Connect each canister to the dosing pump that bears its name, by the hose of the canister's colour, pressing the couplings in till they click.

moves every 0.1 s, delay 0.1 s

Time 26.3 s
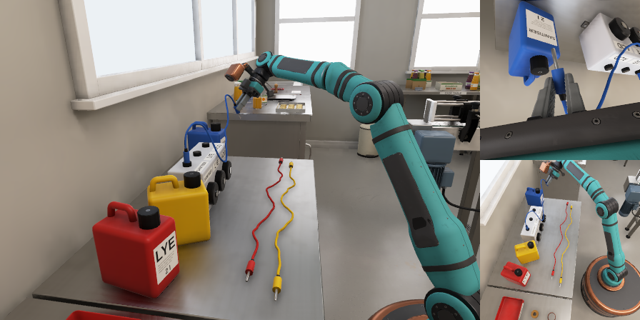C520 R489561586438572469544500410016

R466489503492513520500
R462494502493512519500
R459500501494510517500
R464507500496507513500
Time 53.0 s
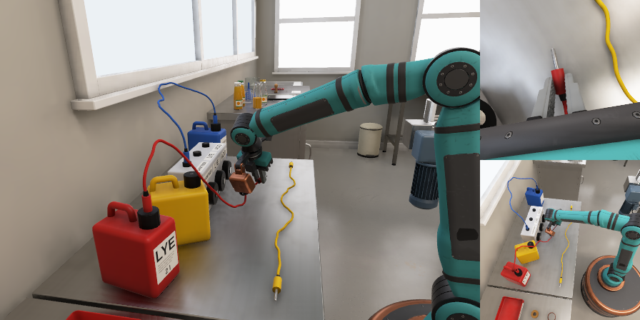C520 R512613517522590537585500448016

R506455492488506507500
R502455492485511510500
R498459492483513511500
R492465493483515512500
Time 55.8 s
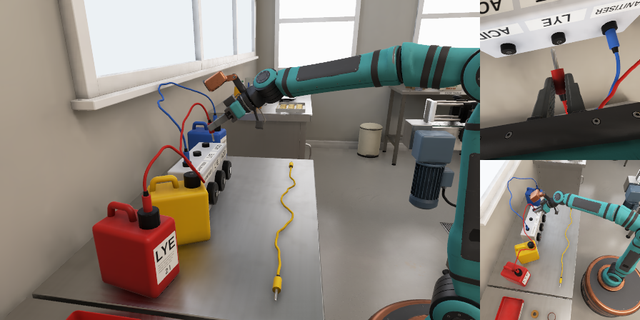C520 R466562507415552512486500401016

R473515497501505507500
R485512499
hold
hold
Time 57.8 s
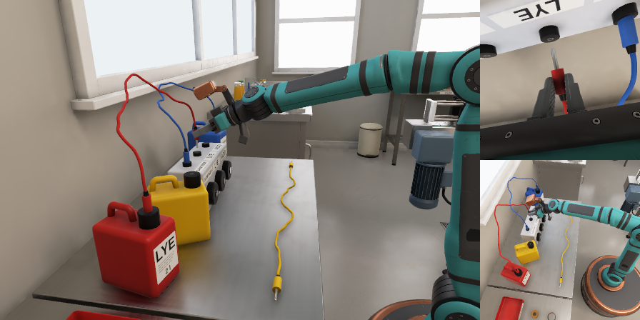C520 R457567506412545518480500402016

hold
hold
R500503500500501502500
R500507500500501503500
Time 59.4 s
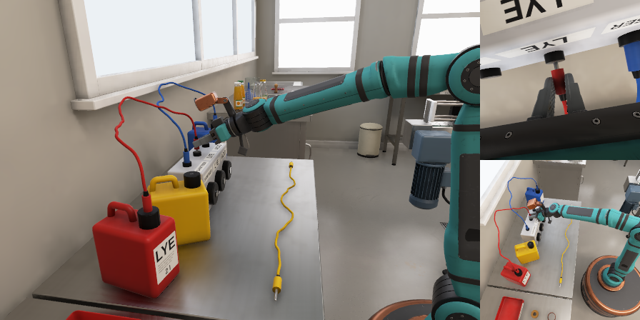C520 R456575507412543519479499402016

R499518500
R499521500
hold
hold
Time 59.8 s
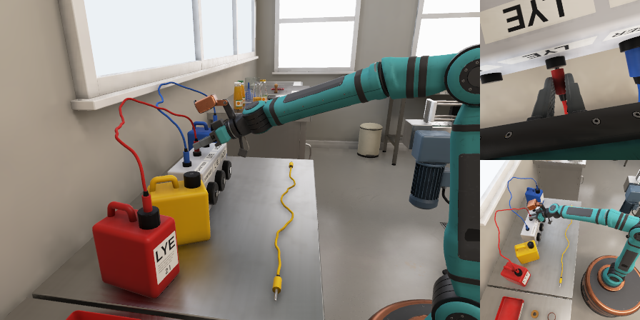C520 R456577507412544519479499402016

R500506500500500498500
R501501499500500500500
R501499499
R501497499
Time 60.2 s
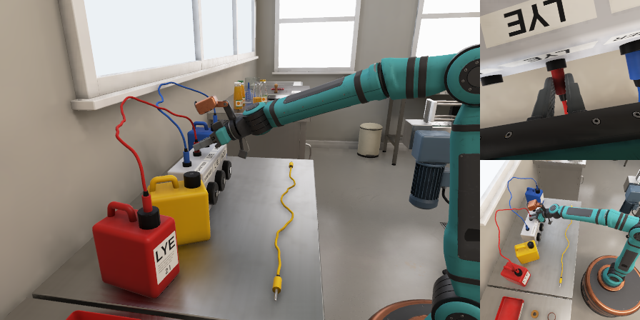C520 R456578507412543519479499402016

hold
hold
hold
R501497499500500500514
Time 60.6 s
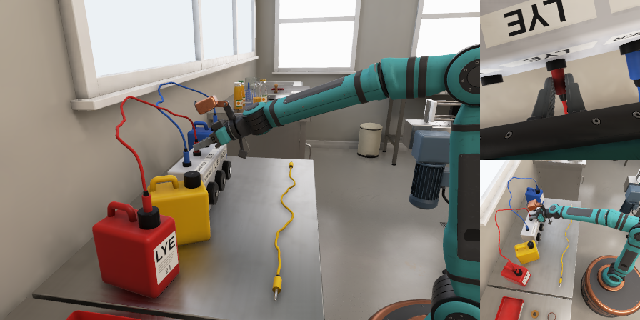C520 R456578507412543519479499402016

hold
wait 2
R502498500
R511494497
R524491493500500499500
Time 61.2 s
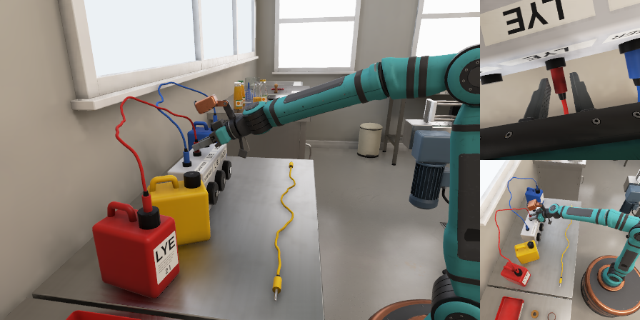C520 R456577506412543519479499402030

R541488485499500495500
R553489477499499491500
R557493470498499486500
R556499465497500481500
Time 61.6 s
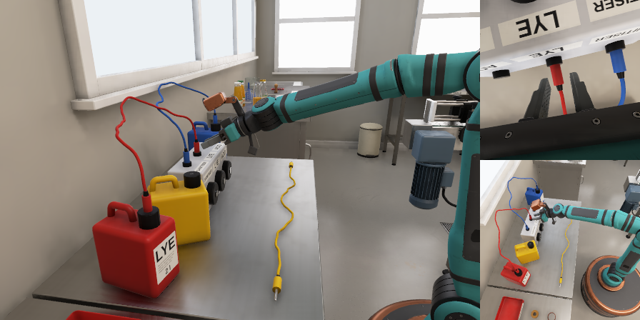C520 R469574501414548518479499402030

R552505461496500478500
R549508458496501475500
R545511455496503475500
R540512454495507476500
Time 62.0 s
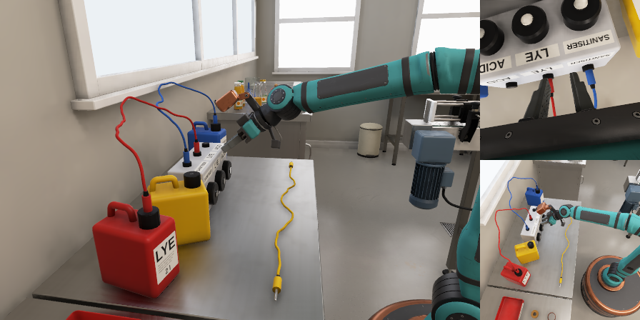C520 R483575490425565515479499402030

R533513456495512478500
R527511459495515481500
R521510462495518483500
R518509463494519484500
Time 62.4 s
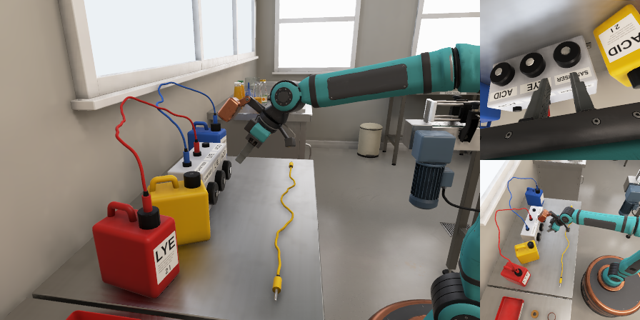C520 R495580473448583518467499406030

R516509464494520485500
R514509464493520486500
R513508464492521487500
R512508463491521487500
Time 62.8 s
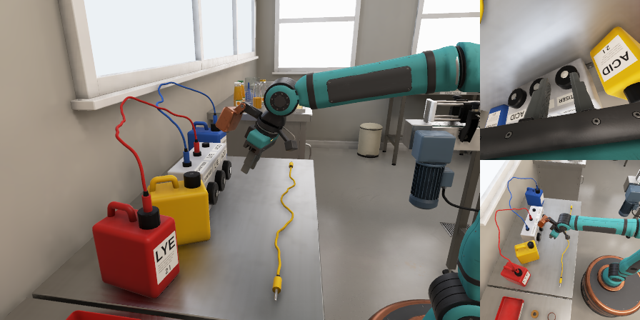C520 R499583463464591521449500414030

R512508463491520487500
R512508463490520488500
R512508463490520489500
R512508463489520490500
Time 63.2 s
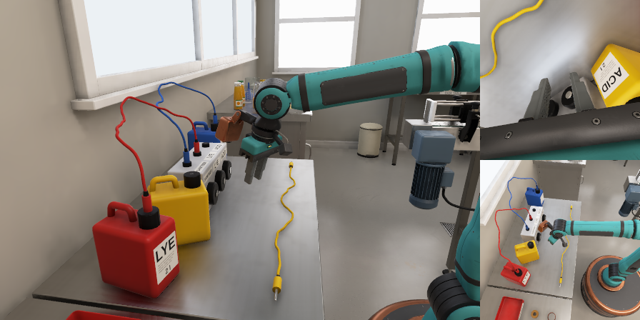C520 R502586451482597518430500428030

R511508463488520490500
R511508463487520491500
R511509463487520491500
R511509464486520492500
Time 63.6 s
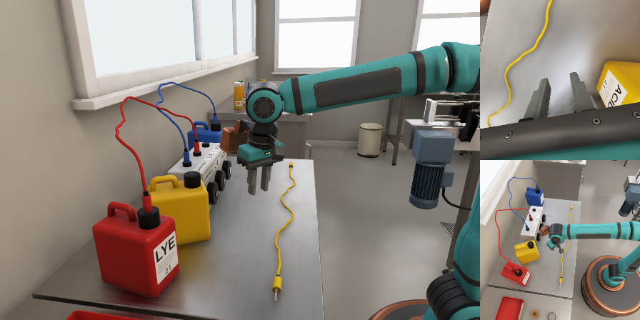C520 R505589437496600506414499449030

R510510463486520493500
R510510464485520494500
R510511464485520495500
R511511465485520495500
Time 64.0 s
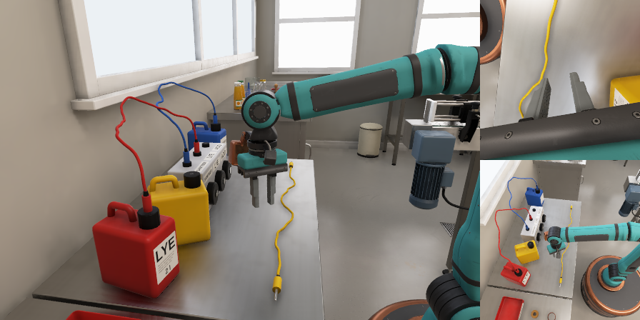C520 R507592427502600492406500467030

R511512465485520496500
R510514464485521497500
R510516463486521498500
R510518462487521499500
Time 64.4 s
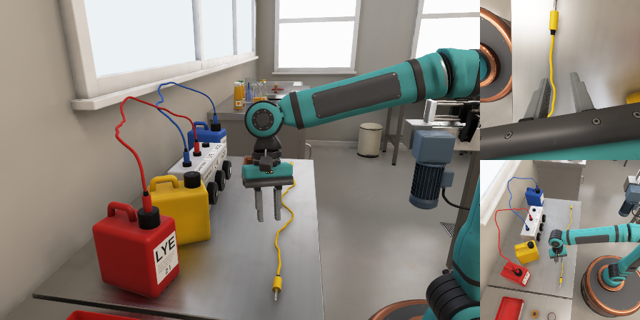C520 R510596415503597475401500489030

R510523461488520500500
R509528460490518501500
R507530465492513501500
R505528472495508501500
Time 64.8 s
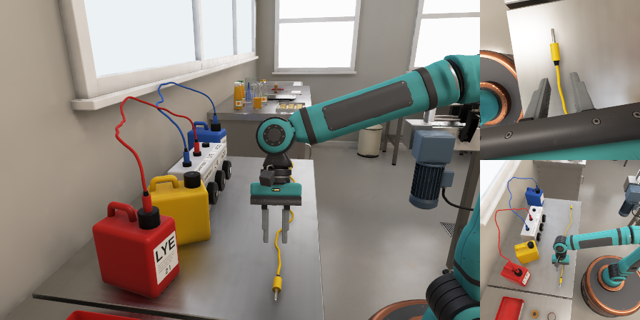C520 R512604402495592462401500512030

R503519484
hold
R501502498
hold
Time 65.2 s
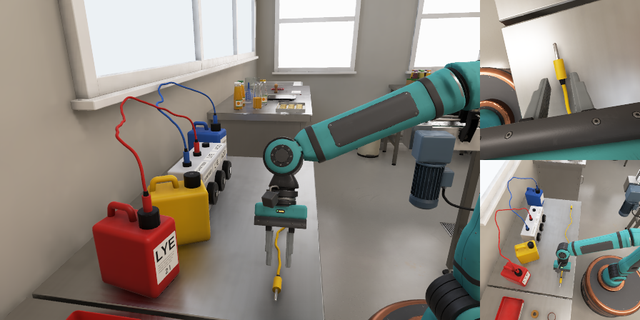C520 R513612395492591458402500519030

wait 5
R500505498
R500512495499500500500
R499519491
R499522490
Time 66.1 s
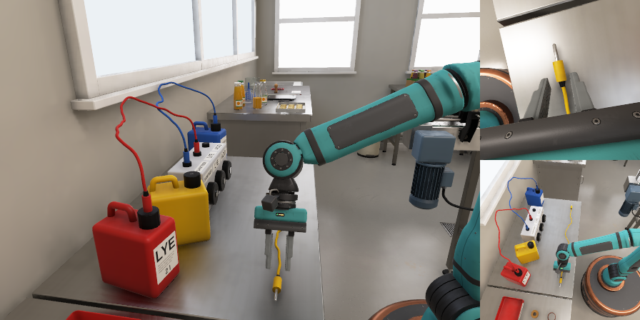C520 R513614394492590458402500519030

R499519491499500500500
R500514493
R501508495
hold
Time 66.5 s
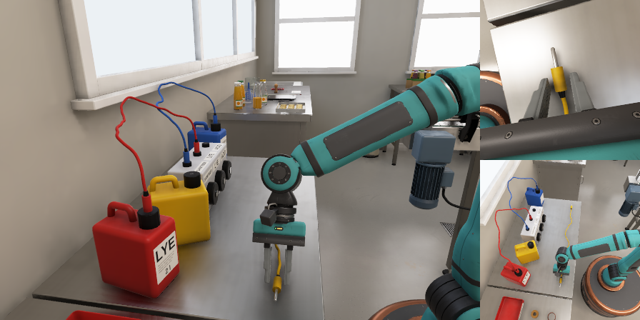C520 R512620391492590457402500519030

R501501499
hold
R501499500500500501470
R501499500
